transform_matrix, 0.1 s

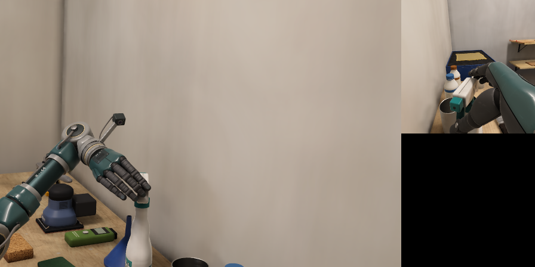R 550 -514 1119, -2 -77 -63, -85 -32 41, 96, tips 15 -10 123, 21 107 124, 4 106 125, -13 105 122, -28 101 104. Camera -534 -883 1492, 95 22 -20, 24 -97 8
matrix: 0.519 -0.854 -0.016 0.550 -0.547 -0.318 -0.775 -0.514 0.657 0.411 -0.632 1.119; gripper: 0.096; thumb: 0.015 -0.010 0.123; index: 0.021 0.107 0.124; middle: 0.004 0.106 0.125; ring: -0.013 0.105 0.122; little: -0.028 0.101 0.104

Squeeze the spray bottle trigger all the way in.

matrix: 0.520 -0.854 -0.016 0.550 -0.546 -0.318 -0.775 -0.509 0.657 0.411 -0.632 1.123; thumb: 0.015 -0.012 0.123; index: 0.021 0.106 0.124; middle: 0.003 0.106 0.125; ring: -0.013 0.107 0.122; little: -0.028 0.104 0.103
